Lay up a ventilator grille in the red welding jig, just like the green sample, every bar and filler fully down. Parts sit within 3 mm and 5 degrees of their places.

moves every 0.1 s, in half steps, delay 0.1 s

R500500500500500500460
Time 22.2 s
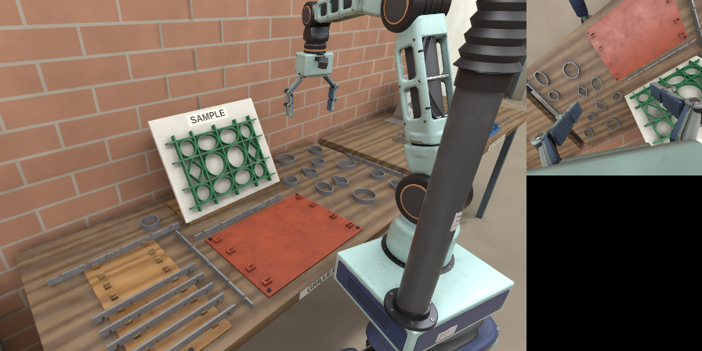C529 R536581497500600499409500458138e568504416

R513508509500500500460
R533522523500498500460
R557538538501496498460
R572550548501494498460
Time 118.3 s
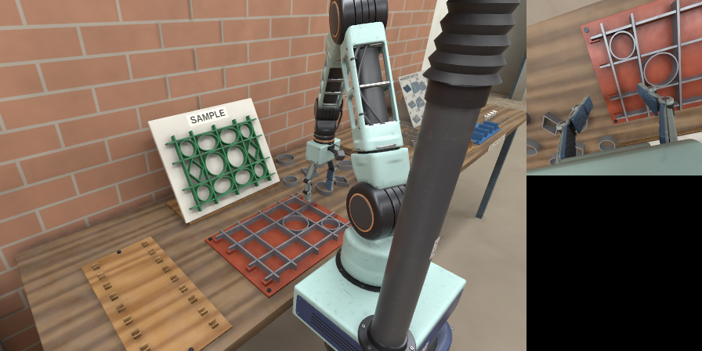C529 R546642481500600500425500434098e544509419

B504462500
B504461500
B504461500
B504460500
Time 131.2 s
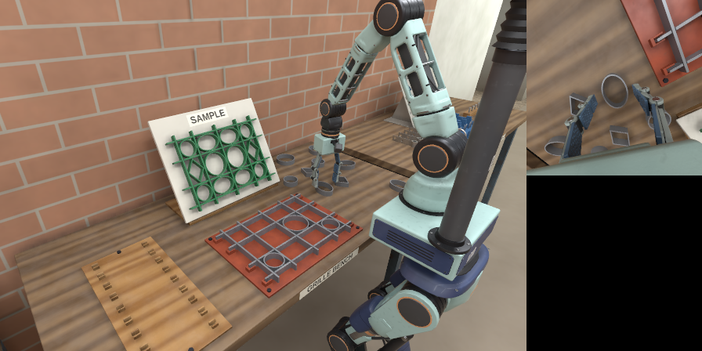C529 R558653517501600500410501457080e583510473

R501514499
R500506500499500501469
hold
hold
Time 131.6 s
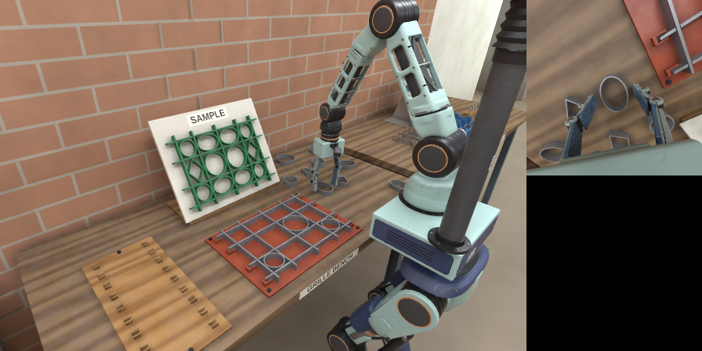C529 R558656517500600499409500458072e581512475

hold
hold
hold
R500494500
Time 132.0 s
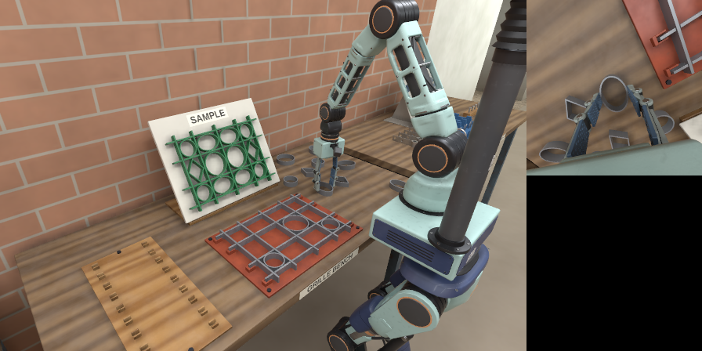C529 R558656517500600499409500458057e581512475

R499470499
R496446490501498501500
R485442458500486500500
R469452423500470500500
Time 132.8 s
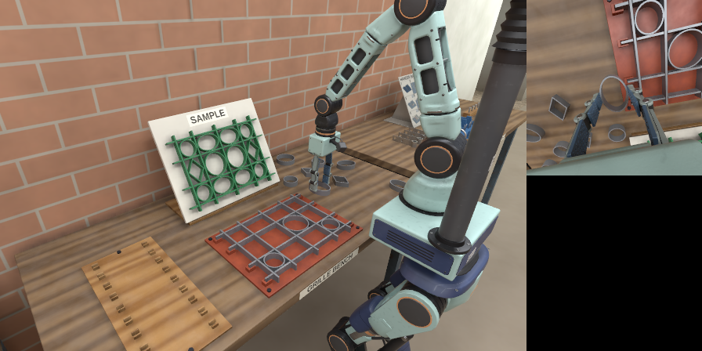C529 R547643489500600501440501420057e588503456

R451500383497416500500
R451500381499412501500
R451500381499414501500
R451500381497416500500
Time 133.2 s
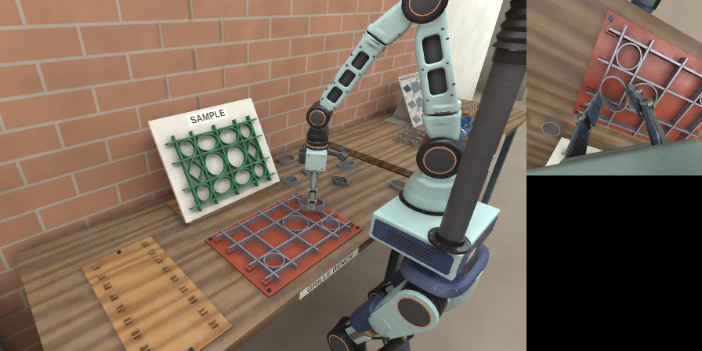C529 R536643464500600501500501400057e587502450

R450500382499418499500
R451500386499426501500
R454504389499438501500
R460508400497450500500
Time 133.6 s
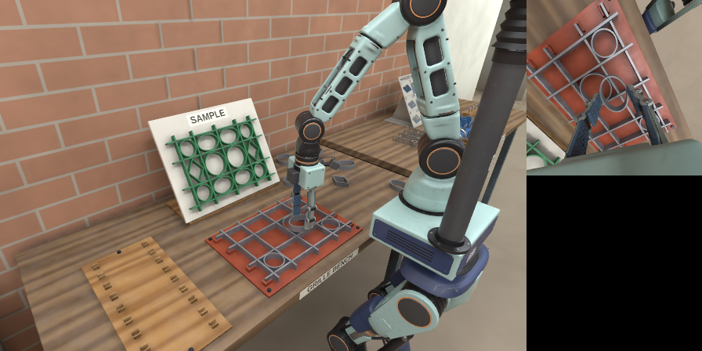C529 R526643439500600501553501415057e580504446

R468516427497468500500
R481522454499484501500
R491516478
hold
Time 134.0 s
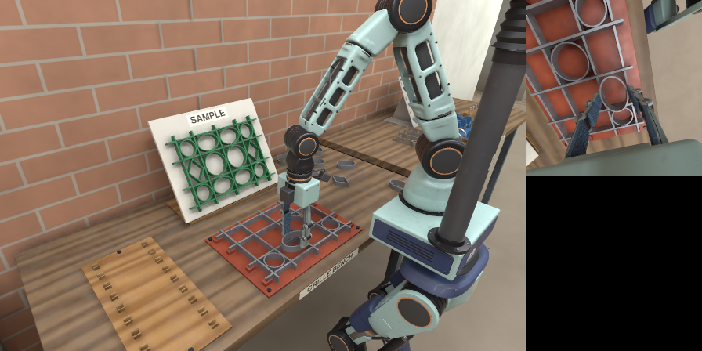C529 R522647427500600500566500425057e573507444

hold
hold
R500500500
R500504500499500499500
R501508501
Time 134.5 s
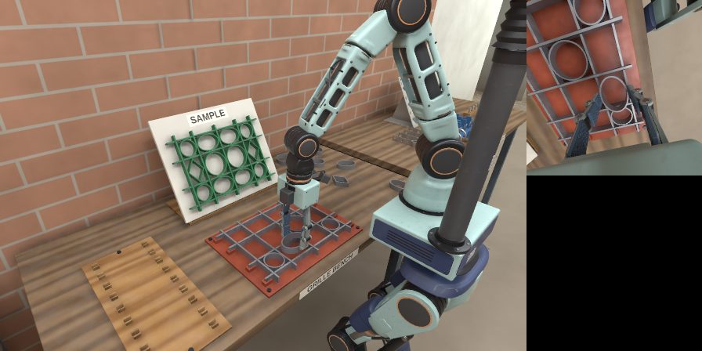C529 R522647427500600500566500425057e572507444

R501510501
R501510501
R500508500
R500508500
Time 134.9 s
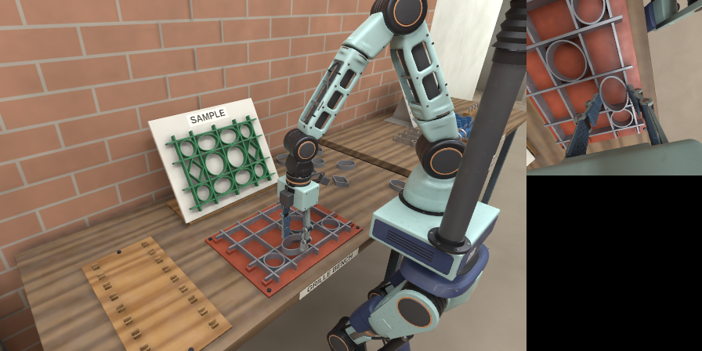C529 R522649428500600499566499425057e571508444

R500508500
R500508500
R500508500
R500508500
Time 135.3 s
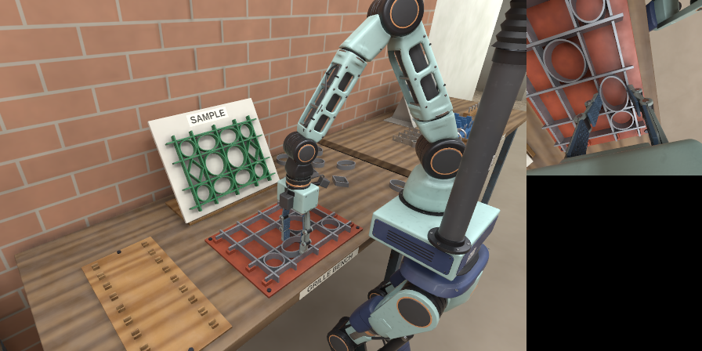C529 R522651428500600500566499425057e569509444

hold
R500502500
hold
hold
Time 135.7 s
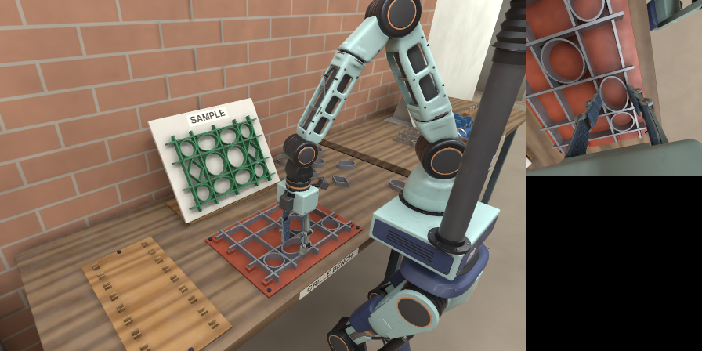C529 R522652428500600499566499425057e568510444

R500500500501498499516
hold
R500500500500500500500
hold
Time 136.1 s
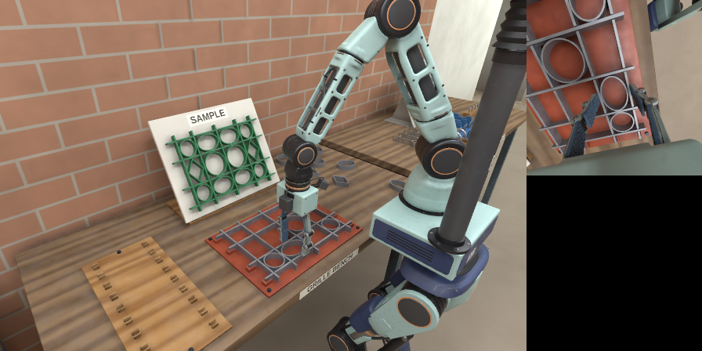C529 R522652428501600500567499425073e568510444

R500496503
R500476514
R502458535500502500500
R505462572500506500500
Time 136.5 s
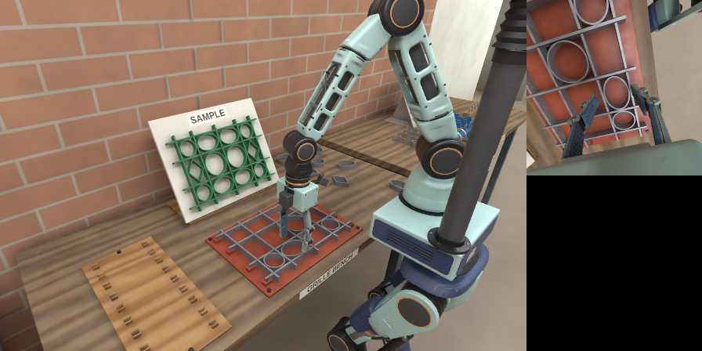C529 R522647431501600500566500425073e573507446

R505478605500512500506
R506492623500516500500
R506498626500518500500
R506500629501520499500
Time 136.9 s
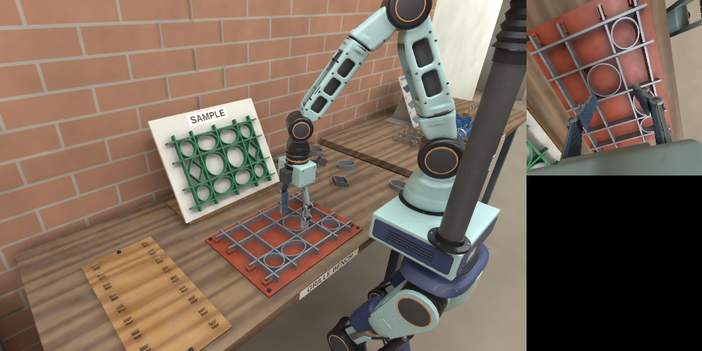C529 R523645456500600499557499418079e578506454

R506500629501522499500
R506500626501522501500
R506500629503522500500
R506500629503524500500
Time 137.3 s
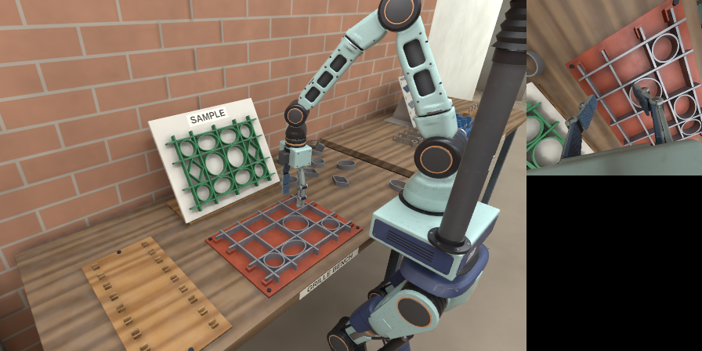C529 R524644484500600499543499410079e579509464

R508502630503524500500
R509500629503522500500
R508500624501518501500e491526547
R506504620501516501500
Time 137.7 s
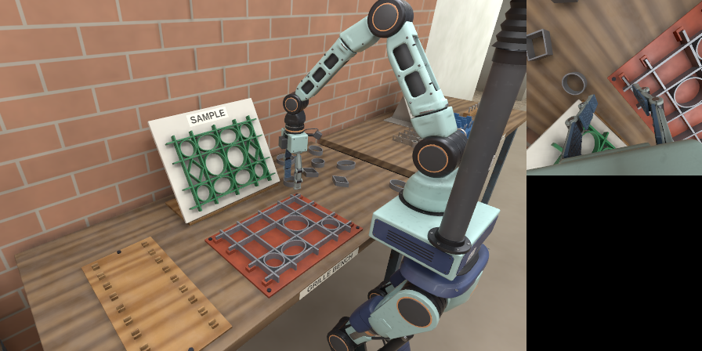C529 R526645508501600499529499404079e578512473

R505508610503514500500
R504516585503510500500
R502522555
R500516528
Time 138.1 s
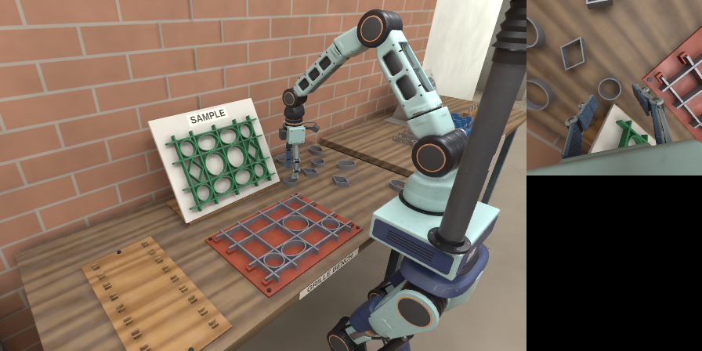C529 R527648530500600499521499402079e576521485

hold
hold
R500500497
hold
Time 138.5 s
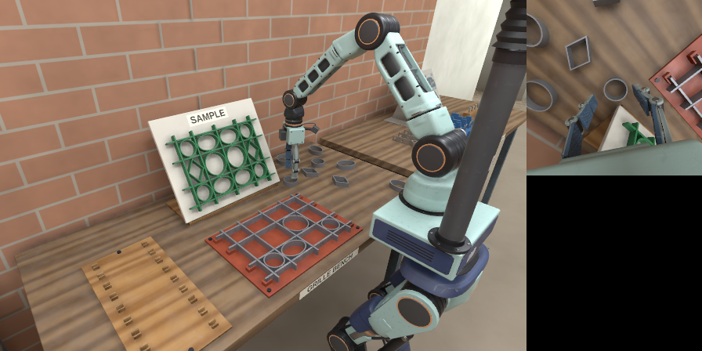C529 R527649532500600500521500402079e575521486

hold
R500516497
R499534496500502500500
R499538496
